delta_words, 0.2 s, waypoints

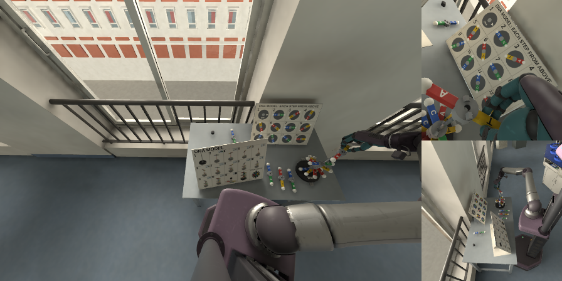R 678 623 325, -3 100 -1, -57 -1 82, 10, tips 15 34 124, 23 59 125, 7 59 125, -10 42 56, -22 41 51. Base. Camera 921, 0 86 51, 100 0 0

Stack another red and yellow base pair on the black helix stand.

R down 13 close 10t500510497i499495498m500495498r500500500l500500500
